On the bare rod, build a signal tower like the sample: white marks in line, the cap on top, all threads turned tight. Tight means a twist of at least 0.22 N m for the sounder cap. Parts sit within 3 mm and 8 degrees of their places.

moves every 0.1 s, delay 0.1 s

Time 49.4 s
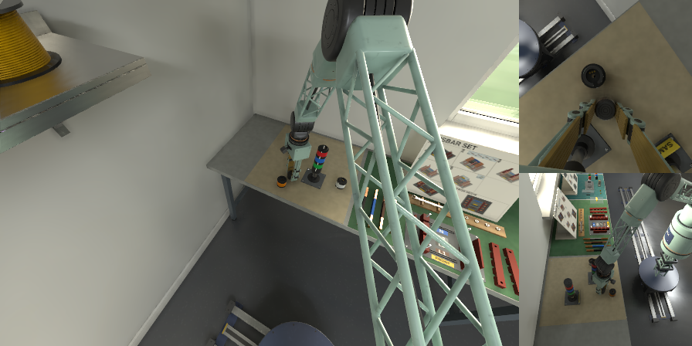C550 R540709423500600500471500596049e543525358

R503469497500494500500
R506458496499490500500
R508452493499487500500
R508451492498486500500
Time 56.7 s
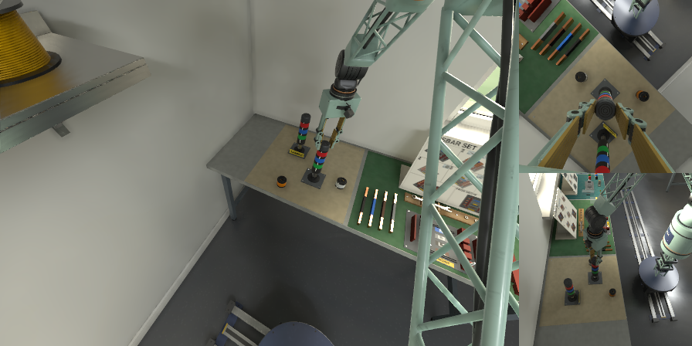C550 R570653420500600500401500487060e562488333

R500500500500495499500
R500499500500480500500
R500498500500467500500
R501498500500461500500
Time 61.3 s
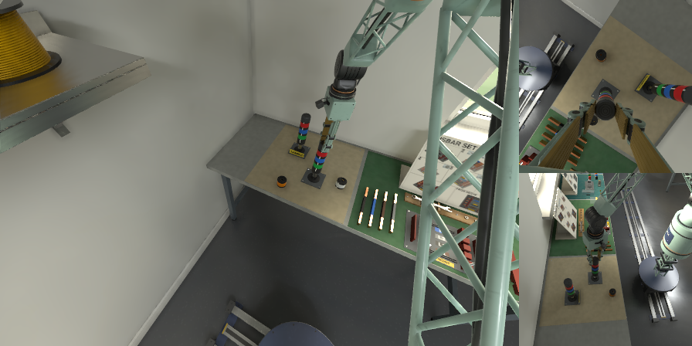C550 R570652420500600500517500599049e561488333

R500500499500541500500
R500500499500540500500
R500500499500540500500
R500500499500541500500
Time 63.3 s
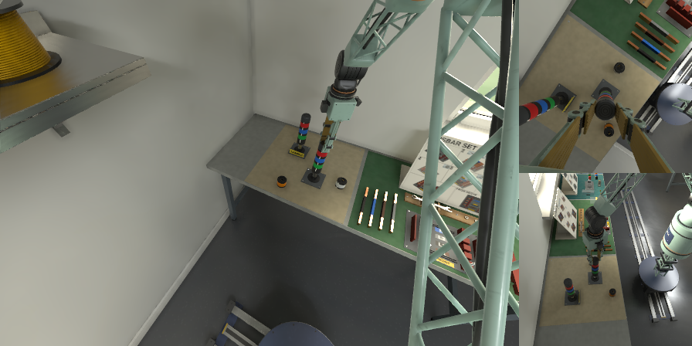C550 R570653420500600500484500401049e562488333

R500500500500540500500
R500500500500541500500
R500500500500541500500
R500500500500540500500
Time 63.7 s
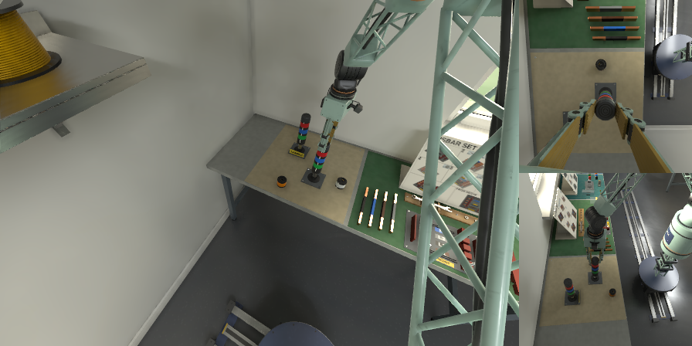C550 R570653420500600500429500429049e562488333

R500500500500540500500
R500500500500541500511
R500500500500530500500
R500500500500513500500
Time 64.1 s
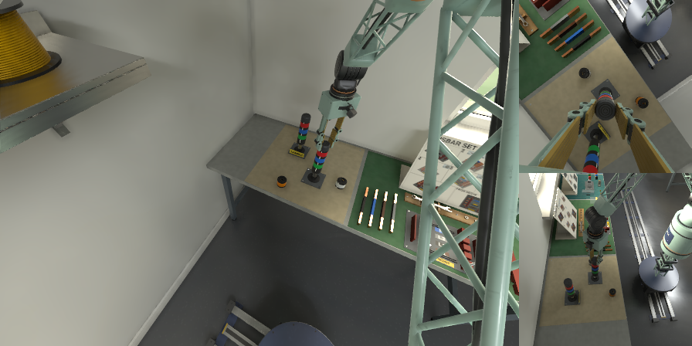C550 R570653420500600500402500482049e561488333

hold
hold
R500500500500488500500
R500499500500472500500
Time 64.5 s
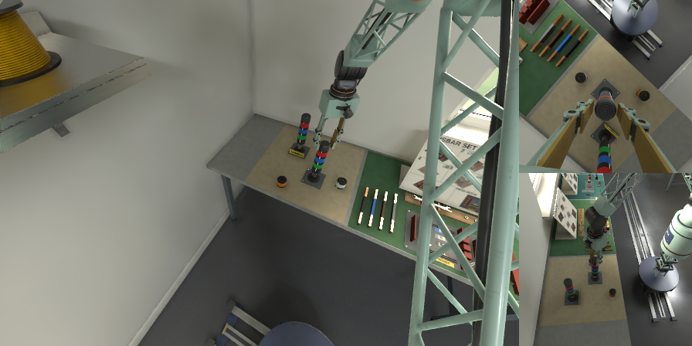C550 R570653420500600500401500486060e561488333

R500499500500462500500
R500500500500459500500
R500500500500459500500
R500500500500460500500
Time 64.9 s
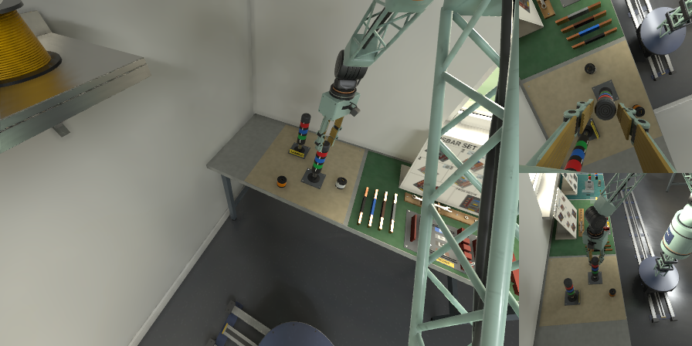C550 R570652420500600500425500434060e561488333

R500500500500460500500
R500500500500459500500
R500500500499459500500
R500500500500460500500
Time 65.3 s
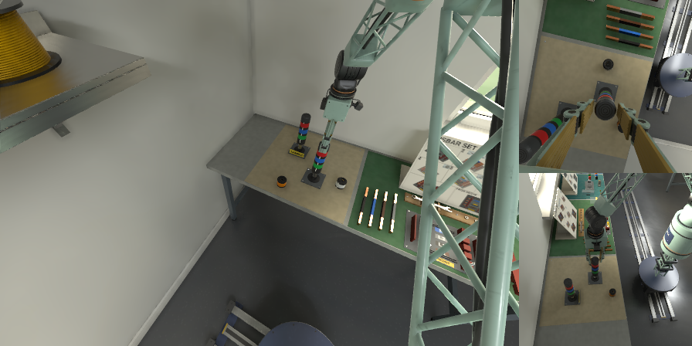C550 R570652420500600500477500403060e561488333

R500500500500460500500
R500500499500459500500
R500500500500459500500
R500500500500460500500
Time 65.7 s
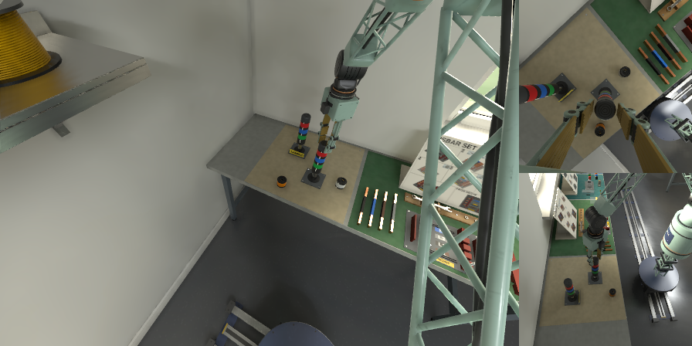C550 R570652420500600500539500408060e561488333

R500500500500460500500
R500500500500460500500
R500500500500460500500
R500500500500459500500
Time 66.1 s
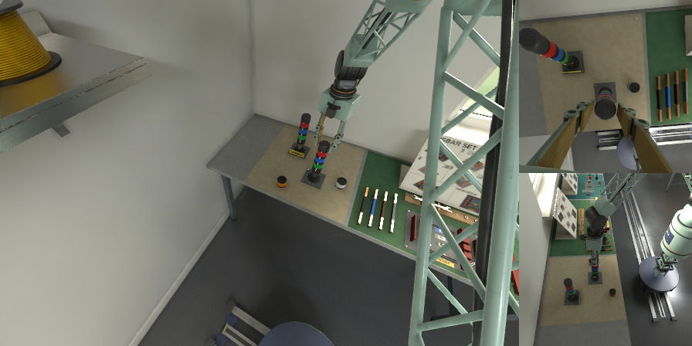C550 R570652420500600500585500447060e561488333

R500500500500459500500
R500500500500460500500
R500500500500460500500
R500500500500459500500
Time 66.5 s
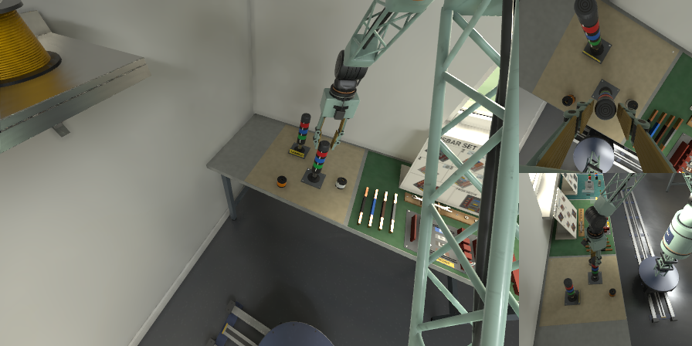C550 R570652420500600500600500507060e562488333

R500500500500459500500
R500500500500460500500
R500500500500460500500
R500500500500460500500
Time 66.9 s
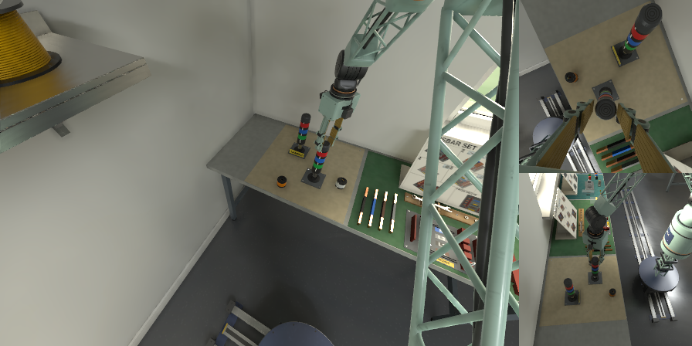C550 R570652420500600500577500564060e562488333

R500500500500459500500
R500500500500459500500
R500500500500460500500
R500500500500460500500
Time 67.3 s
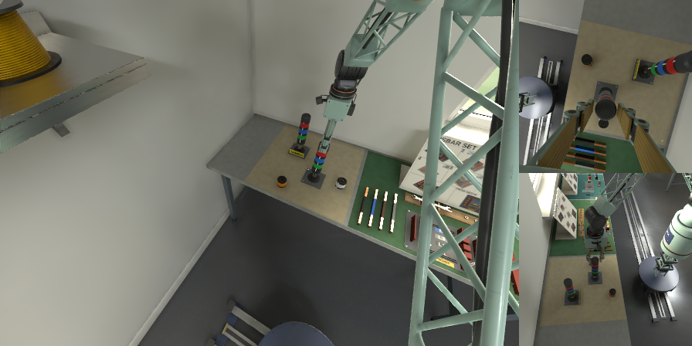C550 R570652420500600500525500597060e562488333

R500500500500459500500
R500500500500459500500
R500500500500465500484
R500500500500481500500
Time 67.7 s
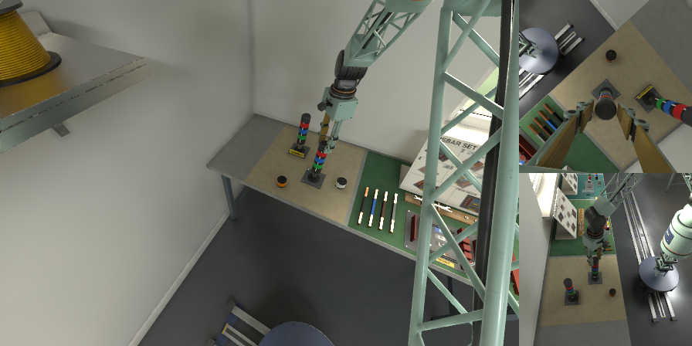C550 R570652420500600500459500591060e562488333

R500500500500495500500
hold
hold
hold
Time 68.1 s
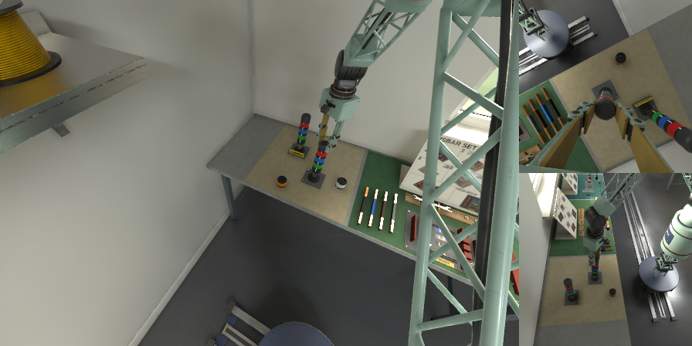C550 R570652420500600500454500589048e561488333

R500500500500500500494
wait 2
R500500499500517500500
R500500499500535500500
R500500499500541500500
R500500499500541500500
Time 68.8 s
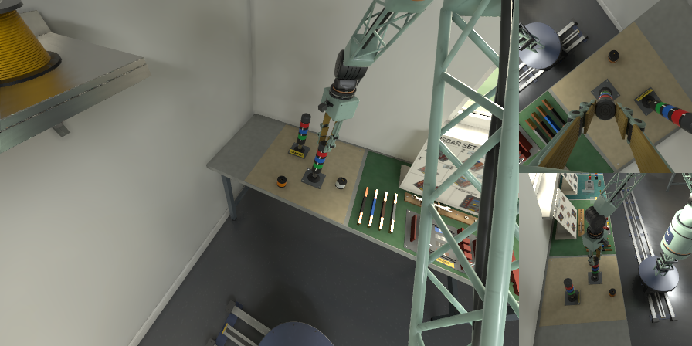C550 R570652420500600500494500600048e562488333

R500500499500541500500
R500500499500541500500
R500500499500541500500
R500500499500541500500
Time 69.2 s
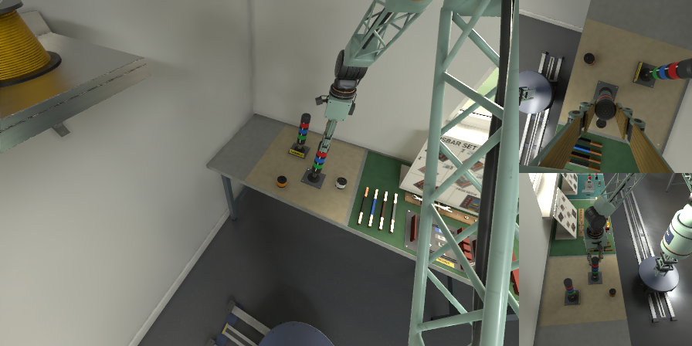C550 R570652420500600500547500588048e562488333

R500500499500541499500
R500500499500541499500
R500500499500541500500
R500500499500541500500
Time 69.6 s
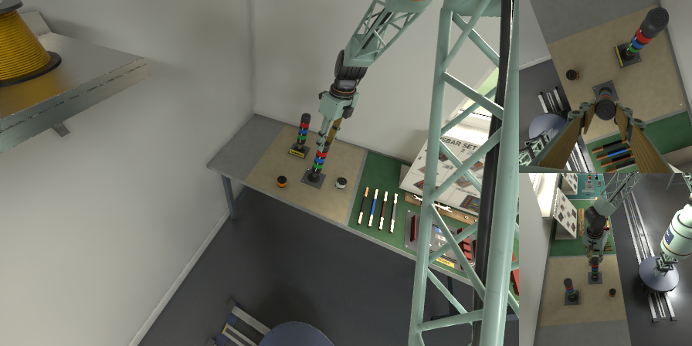C550 R570652420500600500590500545048e562488333

R500500499500541500500
R500500499500541500500
R500500499500541500500
R500500499500541500500
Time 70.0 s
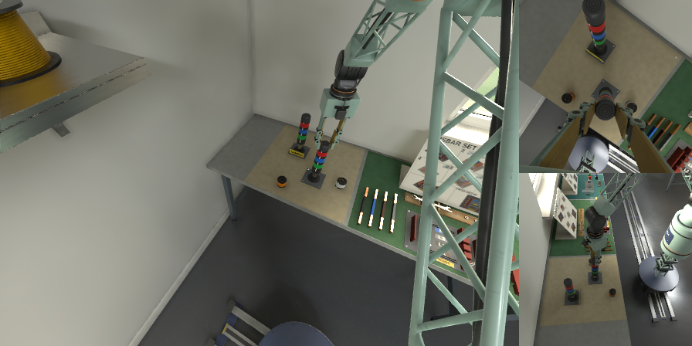C550 R570652420500600500599500484048e562488333

R500500499500541500500
R500500499500541500500
R500500499500541500500
R500500499500541500500
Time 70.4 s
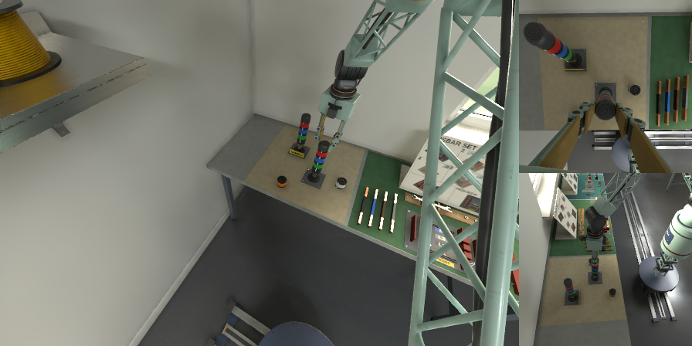C550 R570653420500600500571500429048e562488333

R500500499500541500500
R500500499500541500500
R500500499500541500500
R500500499500542500500
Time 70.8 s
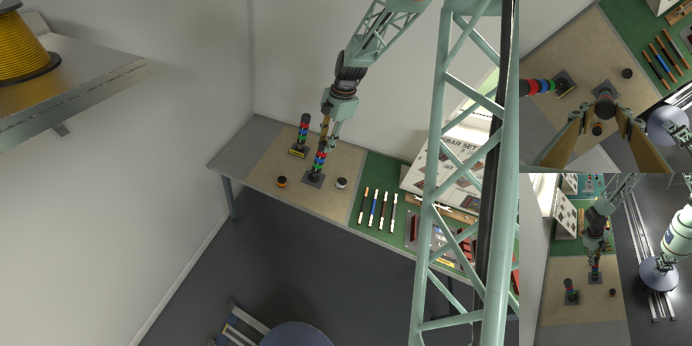C550 R570653420500600500508500400048e562488333

R500500499500541500500
R500500499500541500500
R500500500500541500500
R500500500500541500500
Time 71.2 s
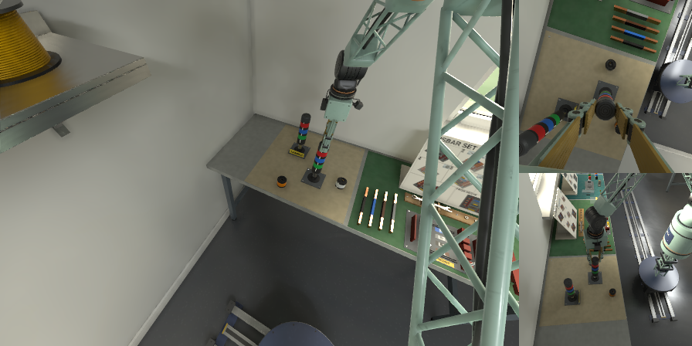C550 R570653420500600500455500411048e562488333

R500500500500541500500
R500500500500541500500
R500500500500541500500
R500500500500540500512
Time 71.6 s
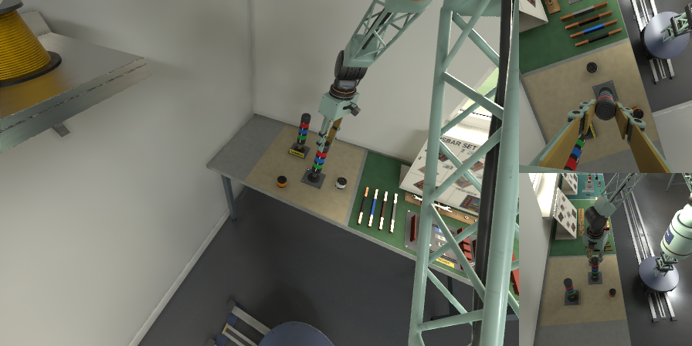C550 R570653420500600500411500454048e561488333

R500500500500529500500
R500500500500513500500
hold
hold
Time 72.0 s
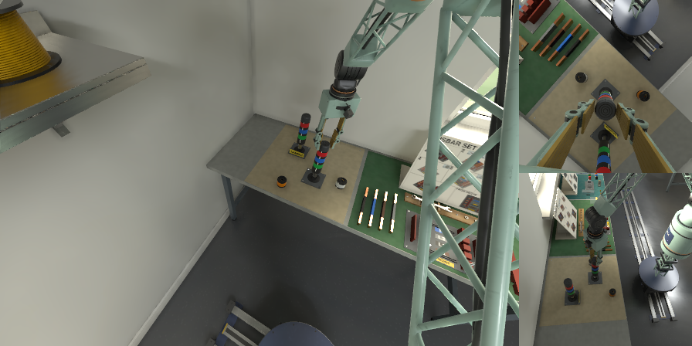C550 R570653420500600500401500488060e561488333

R500500500500489500500
R500500500500472500500
R500500500500462500500
R500500500500459500500
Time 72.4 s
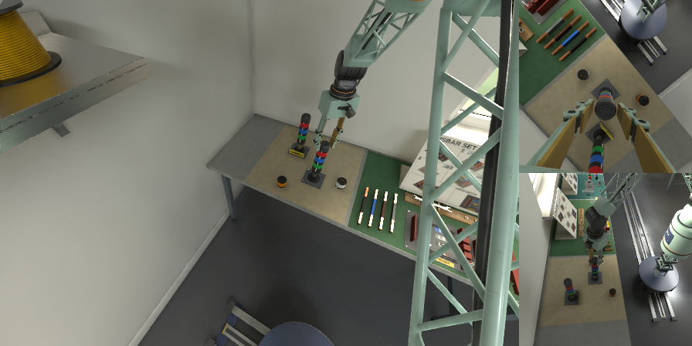C550 R570653420500600500408500461060e561488333

R500500500500459500500
R500500500500459500500
R500500500500460500500
R500500500499460500500
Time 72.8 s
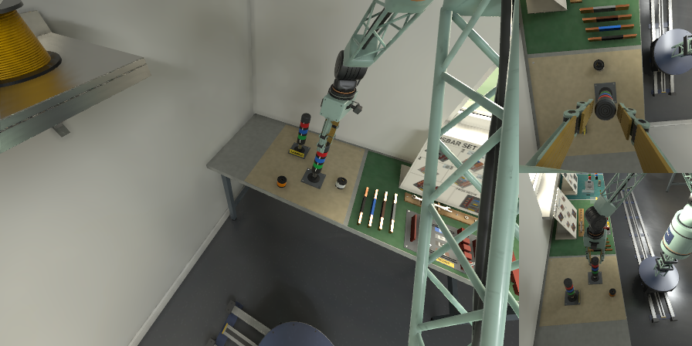C550 R570653420500600500455500411060e561488333

R500500500499459500500
R500500500500459500500
R500500499500460500500
R500500500500460500500
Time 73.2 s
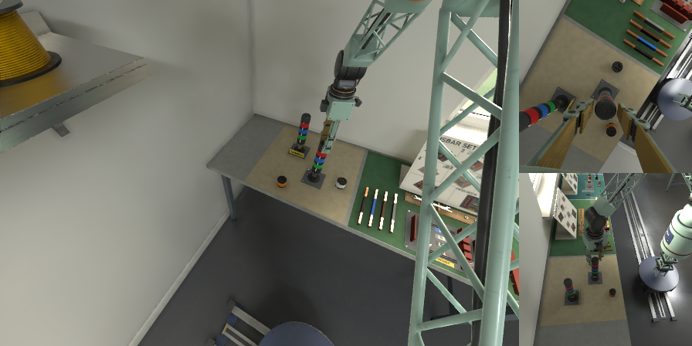C550 R570653420500600500508500400060e561488333

R500500500500459500500
R500500500500459500500
R500500500500460500500
R500500500500460500500
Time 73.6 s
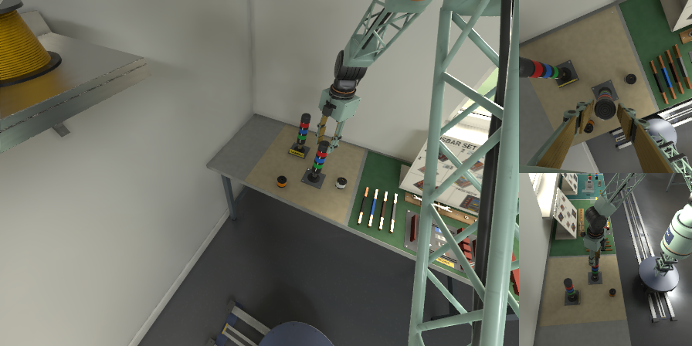C550 R570653420500600500565500424060e561488333

R500500500500460500500
R500500500500459500500
R500500500499459500500
R500500500499460500500
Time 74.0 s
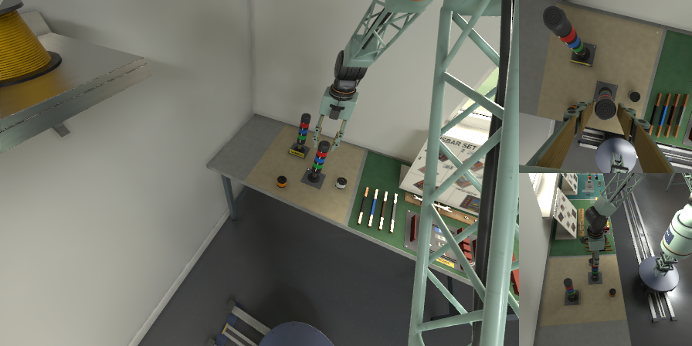C550 R570653420500600500597500477060e561488333

R500500500500460500500
R500500500500460500500
R500500500500459500500
R500500500500459500500
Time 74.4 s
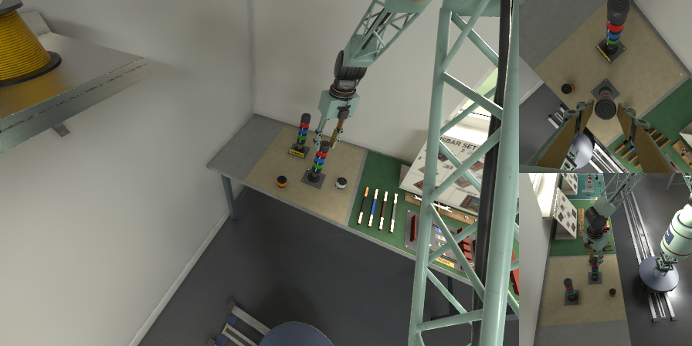C550 R570652420500600500593500537060e561488333

R500500500500460500500
R500500500500460500500
R500500500500459500500
R500500500500459500500
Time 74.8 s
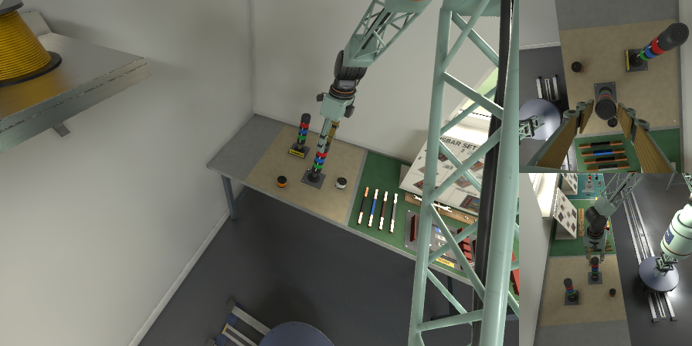C550 R570653420500600500546500589060e561488333

R500500500500460500500
R500500500500460500500
R500500500500460500500
R500499500500459500500
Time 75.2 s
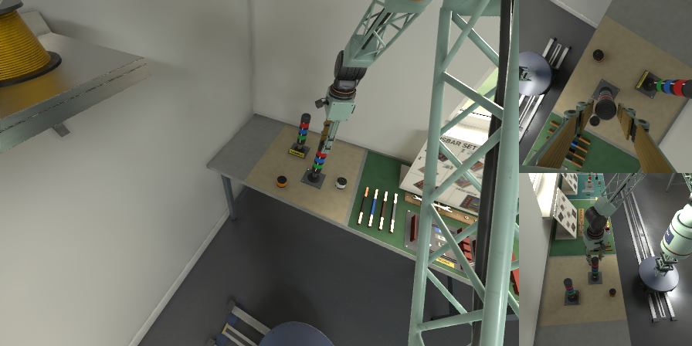C550 R570653420500600500494500600060e561488333

R500500500499464500484
R500500500499481500500
R500500500500495500500
hold
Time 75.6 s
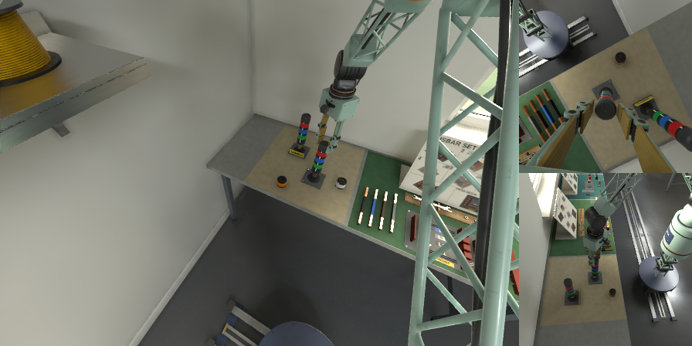C550 R570652420500600500454501589049e561488333

hold
hold
R500500499500500500494
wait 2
R500500499500518500500
R500500499500535500500
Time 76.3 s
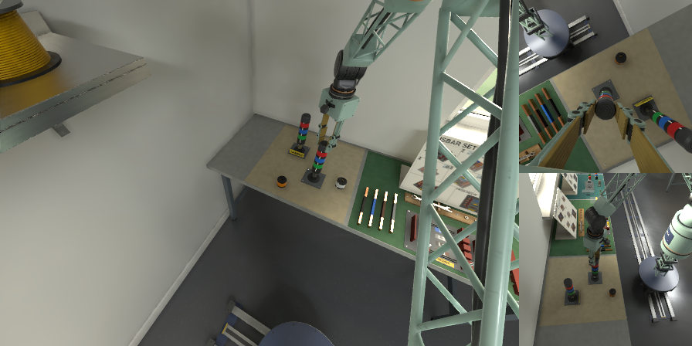C550 R570652420501600500457501590049e561488333

R500501499500541500500
R500501499500541500500
R500501499501542500500
R500501499501542500500
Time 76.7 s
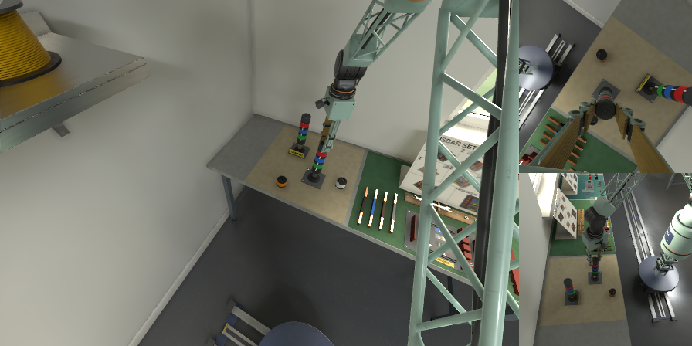C550 R570653420500600499517501599049e561489333

R500501499501541500500
R500501499500541500500
R500501499500542499500
R500501499500542499500
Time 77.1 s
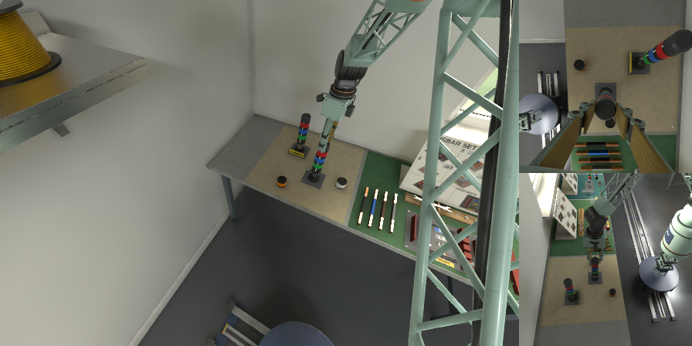C550 R570653420500600500571500570049e562489333

R500501499500541499500
R500501499500541499500
R500501499500541499500
R500501499500541499500
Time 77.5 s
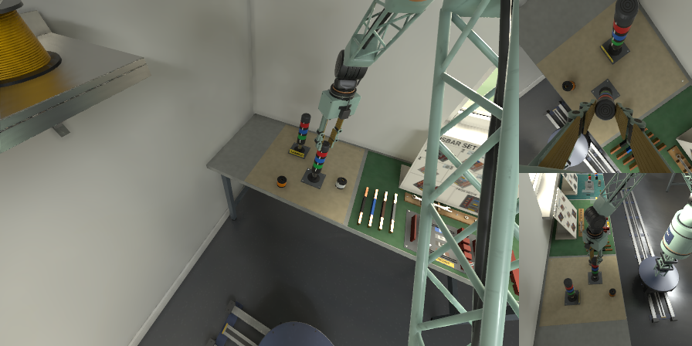C550 R570653420500600500599500515049e562488333

R500501499500541499500
R500501499500541499500
R500501499500541499500
R500501499499541500500
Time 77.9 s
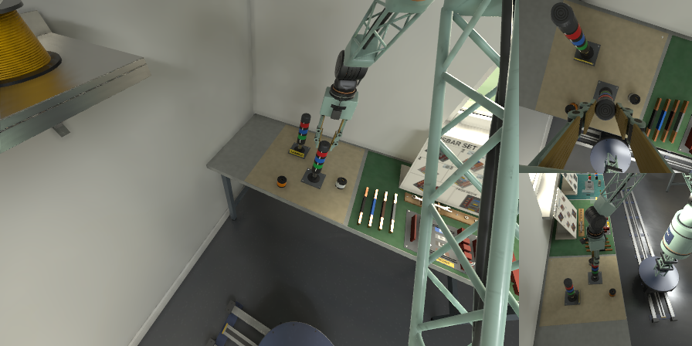C550 R570653420500600501589500454049e561488333

R500501499499541500500
R500501499499541500500
R500501499499542500500
R500501499499542500500
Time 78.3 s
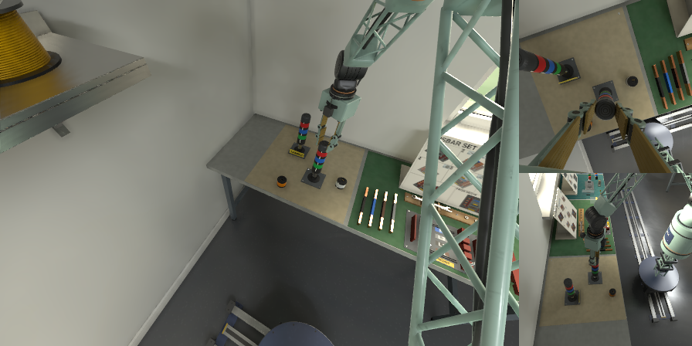C550 R570653420500600500546500411049e562488333

R500501499499541500500
R500501499499541500500
R500501499500541500500
R500501499500541500500
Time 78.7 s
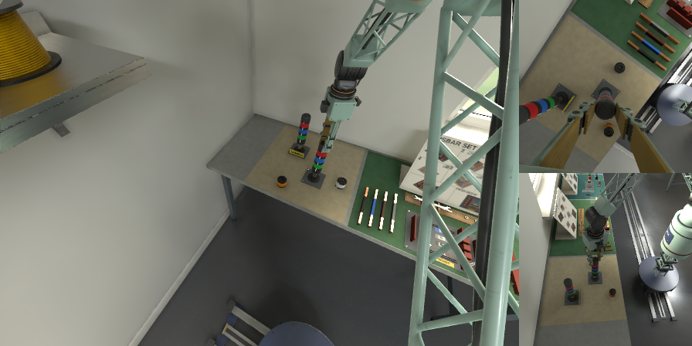C550 R570653420500600500485500401049e561488333

R500501499500541500500
R500501500500541500500
R500501500500541500500
R500501500500541500500
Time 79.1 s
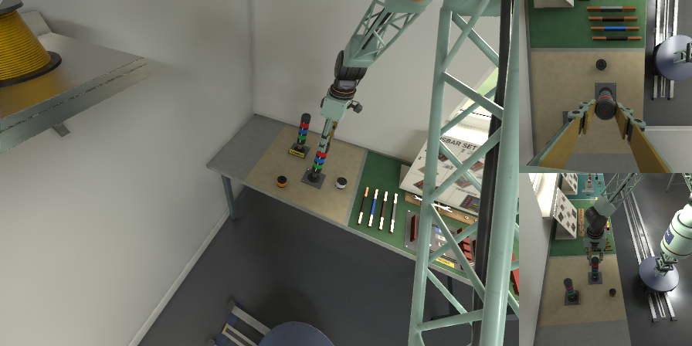C550 R570653420500600500430500429049e561488333

R500501499500541500500
R500501500500541500511
R500501500500530500500
R500501500500513500500
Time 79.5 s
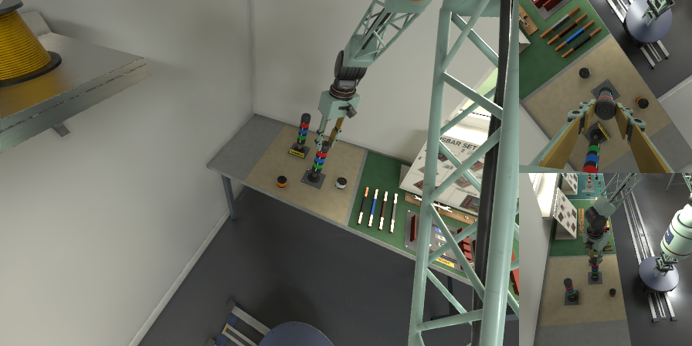C550 R570653420500600500402500482050e561489333

hold
hold
R500500500500489500500
R500500500500472500500
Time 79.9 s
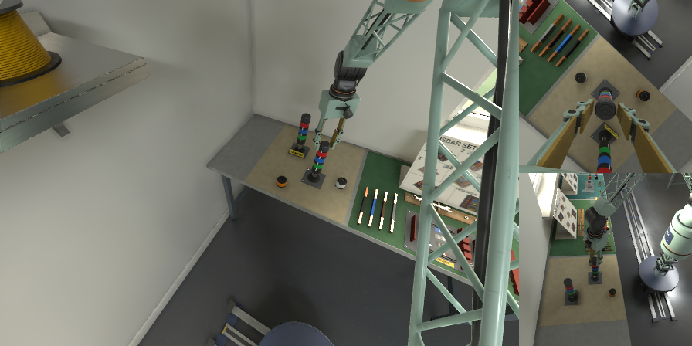C550 R570653420500600500401500486060e561489333

R500500500500462500500
R500500500500459500500
R500500500500459500500
R500500500500459500500
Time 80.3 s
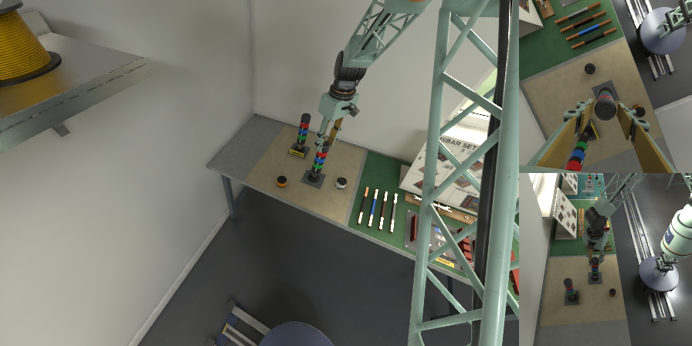C550 R570653420500600500424500435060e561488333

R500500500500460500500
R500500500500460500500
R500500500499459500500
R500500500499459500500
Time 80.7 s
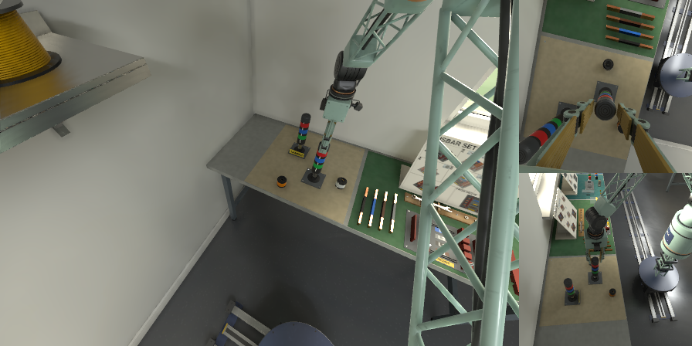C550 R570653420500600500477500403060e561489333

R500500500500460500500
R500500499500460500500
R500500500500459500500
R500500501500460500500
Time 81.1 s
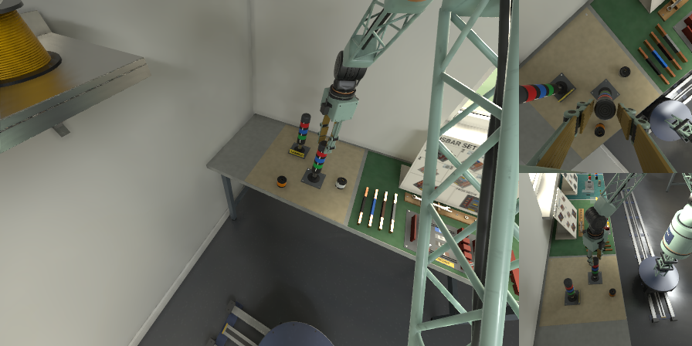C550 R570653420501600500538500408060e561488333

R500500500500460500500
R500500500500459500500
R500500500499459500500
R500500500499460500500
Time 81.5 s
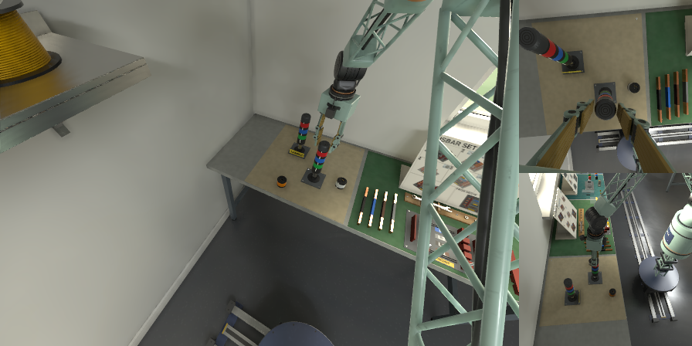C550 R570653420500600500585500448060e561489333

R500500500500460500500
R500500500500460501500
R500500500500459500500
R500501500500459500500
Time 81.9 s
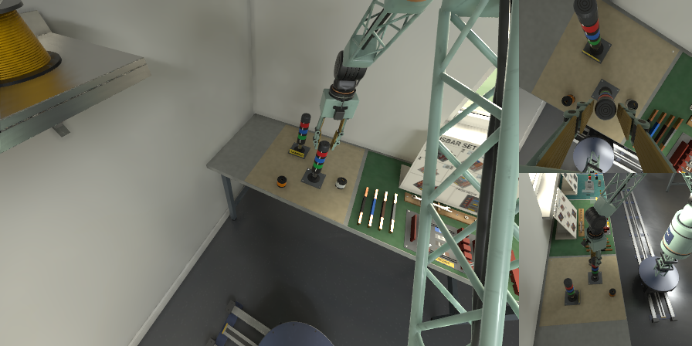C550 R570653420500600500600500507060e561489333

R500500499500460500500
R501499500500460500500
R500500500500460500500
R500500500500459500500
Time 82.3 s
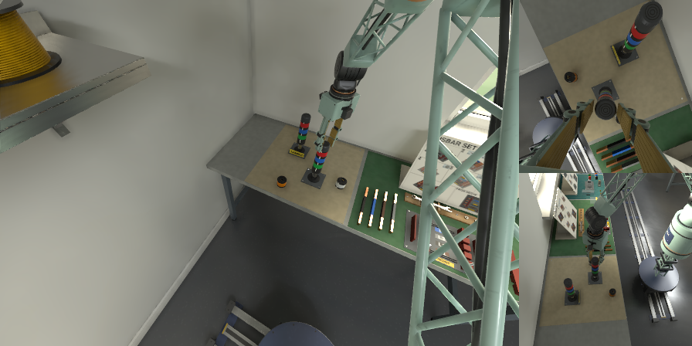C550 R570653420500600500577500564060e561488333

R500500500500459500500
R500500500500460500500
R500500500500460500500
R500500500500460500500
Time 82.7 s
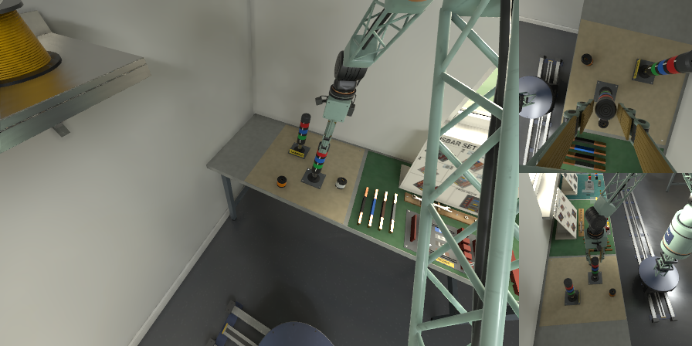C550 R570653420500600500525500597060e561488333

R500500500500459500500
R500500500500459500500
R500500500500465500484
R500500500500481500500
